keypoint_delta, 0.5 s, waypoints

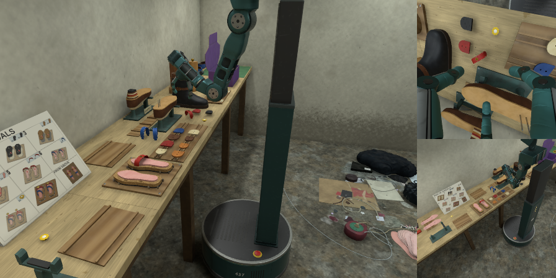R -130 478 1596, -2 96 28, -53 23 -81, 95, tips 0 -56 153, 48 28 152, -48 28 152. Base. Camera 1465, 0 44 90, 100 0 0

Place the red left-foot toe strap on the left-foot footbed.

R520532595550511458478496513t500500500i500501500m499500500 B500500500
